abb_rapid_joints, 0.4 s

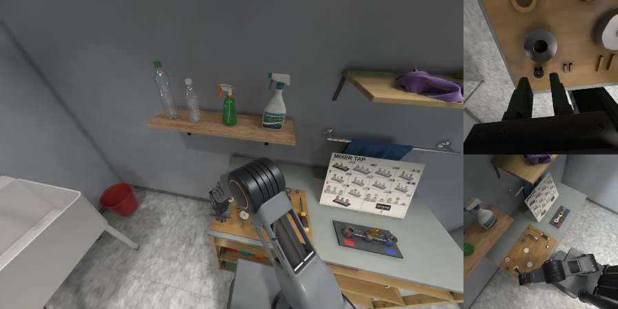R joints -46 45 108 0 27 44, 360 309 61, 0 -1 -100, 5 -100 1, 28. Torso joints 554. Base. Camera 21 185 808, 72 16 -68, 21 -98 0
MoveAbsJ [-45.9,45.3,107.8,-0.5,27.4,43.7], vmax, fine, tool0;
g_MoveTo 28.1;
Set_torso [554.1];
Set_base [0.0,0.0,0.0];

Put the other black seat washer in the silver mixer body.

MoveAbsJ [-46.2,46.6,107.0,0.0,26.7,43.6], vmax, fine, tool0;
